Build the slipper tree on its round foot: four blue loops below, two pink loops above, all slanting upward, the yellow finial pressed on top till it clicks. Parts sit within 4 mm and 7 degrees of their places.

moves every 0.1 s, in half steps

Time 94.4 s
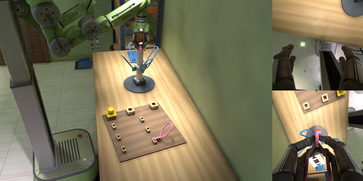C535 R509647576499600497400499493001t519491645i518508646m482504645r482495645e444606543 L430669633500600500533500405126t518574647i518426647m482426647r482574647e361633612

R476476621500452502500
R477484619502458502500
R481490609502462500500
R485500586502470498500
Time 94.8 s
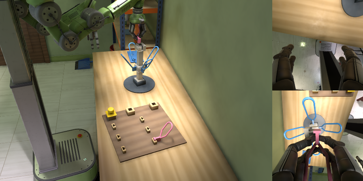C535 R505643600499600496408497462001t519491645i518508646m482504645r482495645e446600557 L431669633500600500533500405126t518574647i518426647m482426647r482574647e361633612

R488510560502480498500
R493516530502490500500
R498516510
R500516498
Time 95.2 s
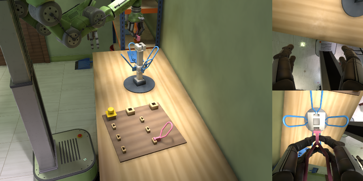C535 R503646609499600496412497453001t519491645i518508646m482504645r482495645e447601562 L430669633500600500533500405126t518574647i518426647m482426647r482574647e361633612

R500514496
R500508496502500498500
hold
hold
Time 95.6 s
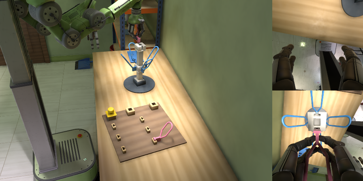C535 R503648609500600497412498453001t519491645i518508646m482504645r482495645e447603562 L431669633500600500533500405126t518574647i518426647m482426647r482574647e361633612

hold
Rt499524486i501461471
hold
R498500496
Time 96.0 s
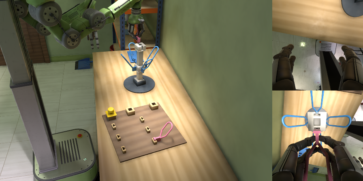C535 R503648609500600497412498453001t518490645i518508646m482504645r482495645e447603562 L430669633500600500533500405126t518574647i518426647m482426647r482574647e361633612

R498500494
R498500494
hold
hold
R500498498500502500500
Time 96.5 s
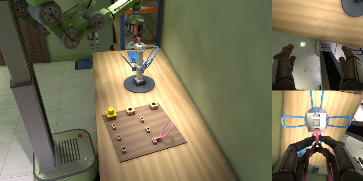C535 R503648609500600497412498453001t518490645i518508646m482504645r482495645e447604561 L430669633500600500533500405126t518574647i518426647m482426647r482574647e361633612

R502500498500504502500
R502506498
R500512498500502500500
R498514498
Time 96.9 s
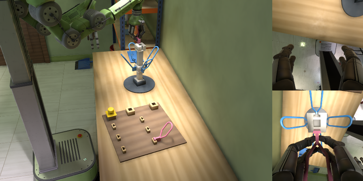C535 R504650609499600496411498455001t518490645i518508646m482504645r482495645e447604561 L431669633500600500533500405126t518574647i518426647m482426647r482574647e361633612

R496514498
R498516498
R498520498
R498520498m500463472
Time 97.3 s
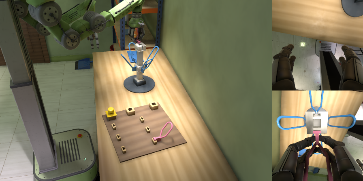C535 R504654609499600496411498455001t518490645i518508646m482504645r482495645e447607561 L430669633500600500533500405126t518574647i518426647m482426647r482574647e361633612

R498518498
R498514498
R498508496
R498504496
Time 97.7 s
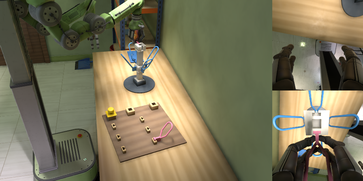C535 R504657609499600497411498455001t518490645i518508646m482504645r482495645e447609561 L430669633500600500533500405126t518574647i518426647m482426647r482574647e361633612

hold
hold
Rt500513494i500478488m500479488r500521488
R500498498t500501500i500499500m500499500r500501500
R498494498t500499500i500501500m500501500r500499500
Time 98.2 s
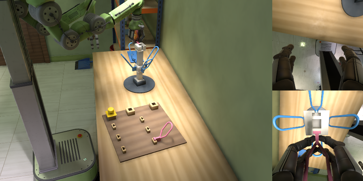C535 R504657609499600497411498455003t518490645i518508646m482505645r482494646e447609561 L430669633500600500533500405126t518574647i518426647m482426647r482574647e361633612

R498488498t500499500i500501500m500501500r500499500
R498478498t500498499i500501499m500501499r500499499
R498468498t500498499i500502499m500502499r500498499
R498458496t500490500i500511499m500512500r500489500
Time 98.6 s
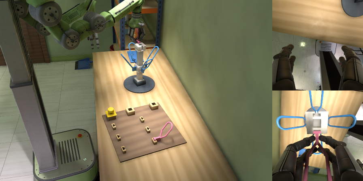C535 R504653609499600497411498455008t518487645i518511646m482507645r482492645e447607561 L431669633500600500533500405126t518574647i518426647m482426647r482574647e361633612

R498450496t500485501i500516500m500518501r500483501
R500438498t500481502i500519501m500522502r500479501
R500438494500502500500t500481501i500519501m500521501r500479501e508462504
R501460468500512500500t500486500i500515500m500517500r500483500e504488486
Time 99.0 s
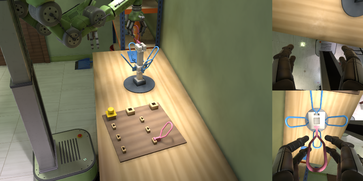C535 R504642608499600497411498455048t518466647i518530647m482529647r482471647e448599562 L430669633500600500533500405126t518574647i518426647m482426647r482574647e361633612

R506494436500526500500t500505500i500497500m500498500r500502500
R509522406500538502500i500495500m500495500r500505500
R515532390502546500500t500511500i500495500m500495500r500505500
R515540382502550500500i500496500m500496500r500505500e486540434
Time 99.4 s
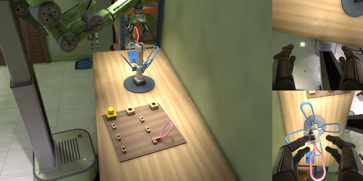C535 R506644592499600498402499478044t518471647i518531647m482530647r482469647e446605552 L430669633500600500533500405126t518574647i518426647m482426647r482574647e361633612

R514544380500552500500t500505499i500491498m500491498r500509498e486536436
R515548384498552500500t500501500i500498500m500498500r500502500e488542442 Le502498500
R517554385498554500500i500499500m500499500r500501500
R517558389500554500500i500502501m500502501r500498501e491542450
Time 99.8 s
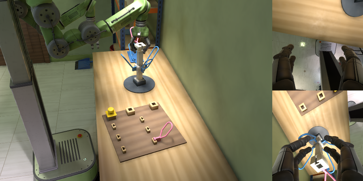C535 R510654568499600499401499516037t518474646i518526646m482526646r482474646e443614539 L430669633500600500533500405126t518574647i518426647m482426647r482574647e361633612

R515560396500552500500
R513564402500550500500
R513570406498550500500
R513578408498550498500
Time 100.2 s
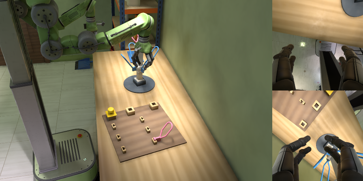C535 R513665549499600500412498547038t518473646i518527647m482527647r482473647e441624530 L430669633500600500533500405126t518574647i518426647m482426647r482574647e361633612

R513582412498548498500
R512588416500544498500
R512590418500540498500
R512590418498534498500
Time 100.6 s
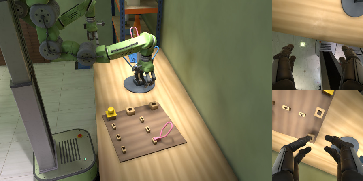C535 R516686529499600501435499576038t518473646i518527647m482527647r482473647e441636523 L431669633500600500533500405126t518574647i518426647m482426647r482574647e361633612

R512586420498526498500
R510576426500518498500
R510560434500510496500
R507538452
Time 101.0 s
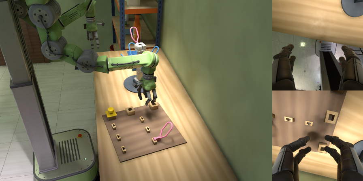C535 R519702513499600501447499585038t518473646i518527647m482527647r482473647e442642518 L431669633500600500533500405126t518574647i518426647m482426647r482574647e361633612

R503520470
R502506488498500498500
hold
hold
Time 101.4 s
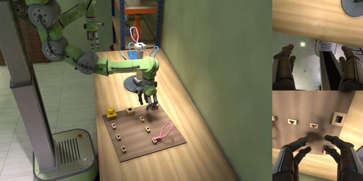C535 R519705509500600500447500585038t518473646i518527647m482527647r482473647e443643516 L431669633500600500533500405126t518574647i518426647m482426647r482574647e361633612

R498498500
hold
hold
R498498502
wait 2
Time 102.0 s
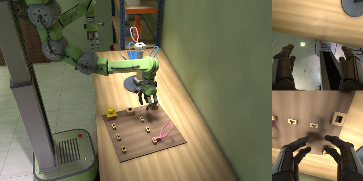C535 R519705509500600500447500585038t518473646i518527647m482527647r482473647e442643517 L431669633500600500533500405126t518574647i518426647m482426647r482574647e361633612

hold
B499497500
B497487500
B493473500
R498500494 B489461500
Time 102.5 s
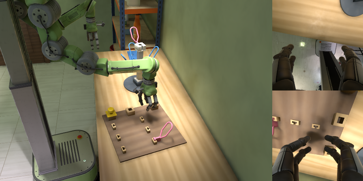C535 R520704507500600499447501585038t518473646i518527647m482527647r482473647e443643511 L431669631500600499533499405126t518574647i518426647m482426647r482574647e362633607

B487452499
B486448499
B487449499
B488456499
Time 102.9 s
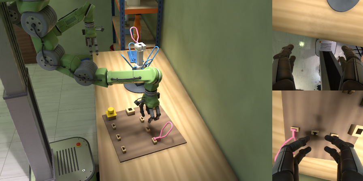C535 R521705481500600500447500585038t518473646i518527647m482527647r482473647e444643490 L432669605500600500532500405126t518574647i518426647m482426647r482574647e363633585

B491466499
B495480500
hold
hold
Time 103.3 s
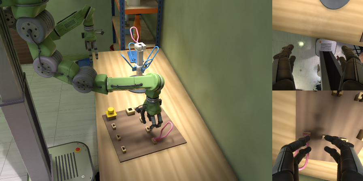C535 R522705471500600500447500585038t518473646i518527647m482527647r482473647e445643480 L433669595500600500532500405126t518574647i518426647m482426647r482574647e364633575

hold
hold
hold
hold
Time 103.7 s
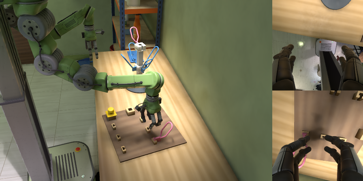C535 R522705473500600500447500585038t518473646i518527647m482527647r482473647e445643480 L433669597500600500532500405126t518574647i518426647m482426647r482574647e364633576

hold
hold
hold
hold
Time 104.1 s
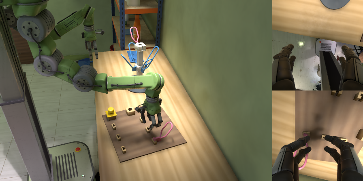C535 R522705472500600500447500585038t518473646i518527647m482527647r482473647e445643480 L433669596500600500532500405126t518574647i518426647m482426647r482574647e364633576

R498498496500502500500
R500502486500506500500
R505516472500514502500
R509530460498520502500
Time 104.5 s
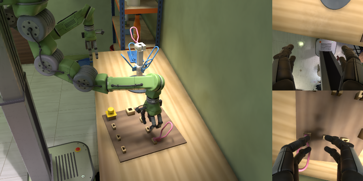C535 R522706470499600500451500587038t518473646i518527647m482527647r482473647e446643479 L433669596500600500532500405126t518574647i518426647m482426647r482574647e364633576

R511536454498522502500
R509532456498522502500
R507524470500516500500
R504518486
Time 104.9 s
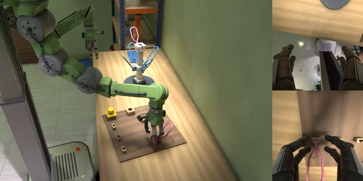C535 R525713461497600499465500594038t518473646i518527647m482527647r482473647e451643475 L434669596500600500532500405126t518574647i518426647m482426647r482574647e364633576

R500510496500502498500
hold
R498498500
hold
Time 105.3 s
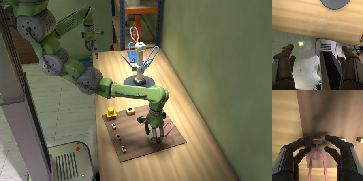C535 R525715460498600500465500594038t518473646i518527647m482527647r482473647e451643475 L433669596500600500532500405126t518574647i518426647m482426647r482574647e364633576

R500498502
R504502502
R510506502498500502500
R516510506
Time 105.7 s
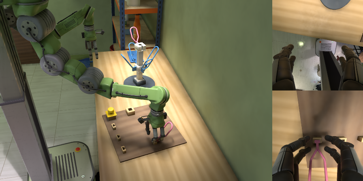C535 R526716460497600499466500594038t518473646i518527647m482527647r482473647e453642475 L433669596500600500532500405126t518574647i518426647m482426647r482574647e364633576

R522514509
R526516511
R526514511t500503500i500497500m500497500r500503500
R524512509i500495499m500495499r500505499
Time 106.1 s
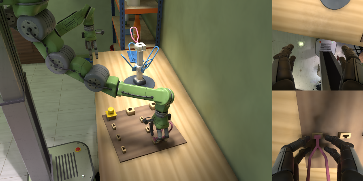C535 R532719462497600499465500594037t518474646i518527647m482526647r482473647e460639475 L434669596500600500532500405126t518574647i518426647m482426647r482574647e364633576

R520510509t500511497i500484495m500484495r500517495
R514508508t500504500i500496500m500496500r500504500
R508508506t500503501i500498501m500498501r500503501
Rt500501501i500500502m500500502r500500502
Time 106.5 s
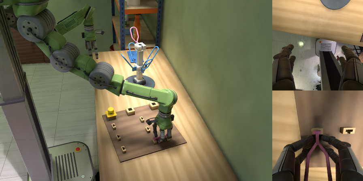C535 R535722464497600499465500594022t518481646i518519646m482518646r482482646e464636475 L433669596500600500532500405126t518574647i518426647m482426647r482574647e364633576

R500500502i500499500m500499500r500501500
Rt500510496i500486495m500485495r500515495
Rt500501500i500499500m500499500r500502500
Rt500502501i500498501m500498501r500502501
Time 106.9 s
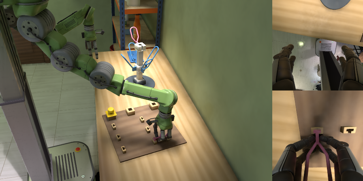C535 R536722464497600499465500594008t518487644i518511644m482511644r482490644e465636475 L433669596500600500532500405126t518574647i518426647m482426647r482574647e364633576

Ri500501503m500501503r500500503
Rt500503501i500498501m500498501
Rt500504500i500496500m500496500r500504500
Rt500505500i500495500m500495500r500506500
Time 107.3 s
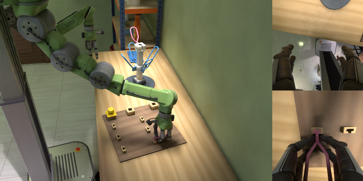C535 R536722464497600499465500594008t518488646i518512646m482511646r482490647e465636475 L433669596500600500532500405126t518574647i518426647m482426647r482574647e364633576

Rt500505500m500495500r500506500
Rt500499500i500501500m500495500
Rt500503499i500496499m500497499r500503499
Rt500514493i500480490m500482490r500518489
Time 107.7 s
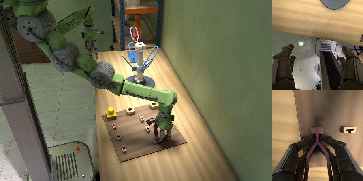C535 R536722464497600499465500594006t518489647i518511647m482508647r482494647e465636475 L433669596500600500532500405126t518574647i518426647m482426647r482574647e364633576

Rt500524487i500466480m500469479r500532478
Rt500529481i500460471m500462471r500538470
R498496500t500528482i500461472m500463473r500537472
R498492500
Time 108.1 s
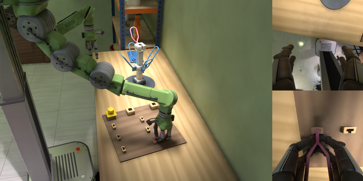C535 R536722464497600499465500594001t518492646i518509646m482505645r482496645e465636475 L433669596500600500532500405126t518574647i518426647m482426647r482574647e364633576

R498486500t500527483
R498476500
R498470500
R496468502
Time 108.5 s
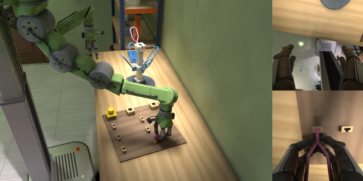C535 R536718464497600499465500594001t518492646i518509646m482505645r482496645e463636475 L433669596500600500532500405126t518574647i518426647m482426647r482574647e364633576

R496470502
R498476502
R498484500
hold
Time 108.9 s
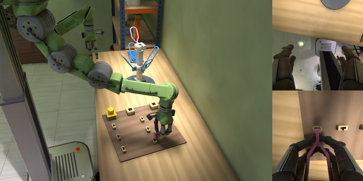C535 R536713464497600499465500594001t518492646i518509646m482505645r482496645e462636476 L433669596500600500532500405126t518574647i518426647m482426647r482574647e364633576

hold
hold
R496490510500504500500
R493480524500508500500
R489464546500516500500
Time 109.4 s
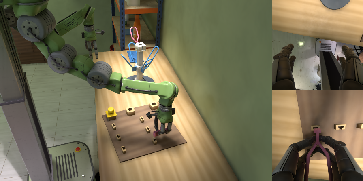C535 R536712466497600499468500595001t518492646i518509646m482505645r482496645e462636477 L434669596500600500532500405126t518574647i518426647m482426647r482574647e364633576

R486454566500524500500
R484446584500528500500
R481442595500532500500
R481440601500534500500
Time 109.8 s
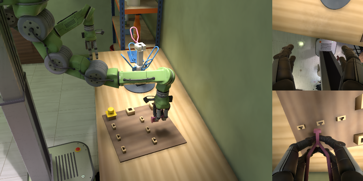C535 R533701482498600499487501599001t518492646i518509646m482505645r482496645e457638484 L433669596500600500532500405126t518574647i518426647m482426647r482574647e364633576

R481440601502536502500
R481440599502536502500
R481440599502536502500
R481440599500534502500
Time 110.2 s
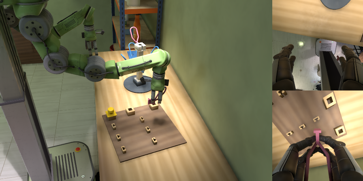C535 R529689503497600500513500599001t518492646i518509646m482505645r482496645e455636492 L433669596500600500532500405126t518574647i518426647m482426647r482574647e364633576

R481438599500534500500
R481438599500536500500
R483438597502536500500
R483438597502536502500
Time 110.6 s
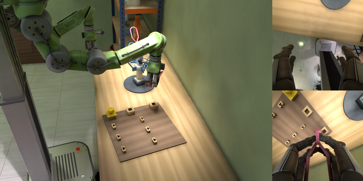C535 R526677523498600501537500593001t518492646i518509646m482505645r482496645e455632500 L433669596500600500532500405126t518574647i518426647m482426647r482574647e364633576

R483438595502536502500
R483436595500536500500e511454548 Le502502500
R485436592500536500500
R485436592502536500500
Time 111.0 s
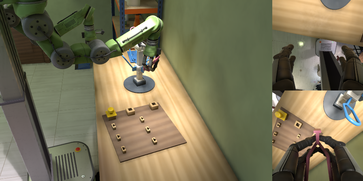C535 R523664543498600501560500580001t518492646i518509646m482505645r482496645e458623510 L433669596500600500532500405126t518574647i518426647m482426647r482574647e364633576

R483438595502534500500
R483438597502534498500
R481442599500534500500
R481448599502532500500
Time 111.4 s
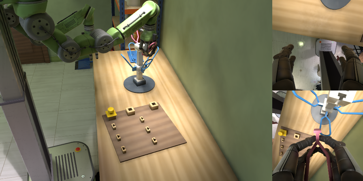C535 R520652564498600502578500562001t518492646i518509646m482505645r482496645e460615522 L433669596500600500532500405126t518574647i518426647m482426647r482574647e364633576

R481454597502530498500
R482470585502526498500
R486484564502522500500
R491500536502512500500
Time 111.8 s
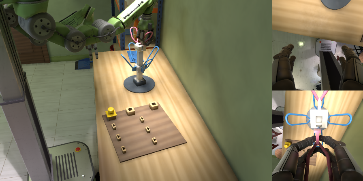C535 R517645582499600502589500546001t518492646i518509646m482505645r482496645e462608534 L433669596500600500532500405126t518574647i518426647m482426647r482574647e364633576

R496512512502504498500
R498516498
R500514494
R500508496
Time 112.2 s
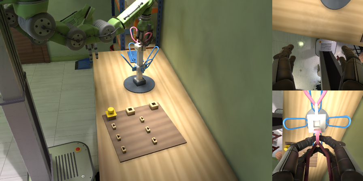C535 R517648584500600502590499544001t518492646i518509646m482505645r482496645e461610534 L433669596500600500532500405126t518574647i518426647m482426647r482574647e364633576

hold
R498498498
hold
hold
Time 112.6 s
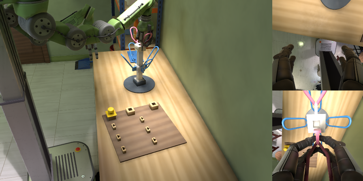C535 R517648584500600503590499544001t518492646i518509646m482505645r482496645e461610534 L433669596500600500532500405126t518574647i518426647m482426647r482574647e364633576

hold
R498496494
R498496492
hold
hold
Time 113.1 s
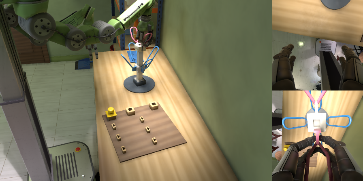C535 R517648583500600503590499544001t518492646i518509646m482505645r482496645e461610534 L433669596500600500532500405126t518574647i518426647m482426647r482574647e364633576

hold
R496500496
R496502494
R496504494
R498504496
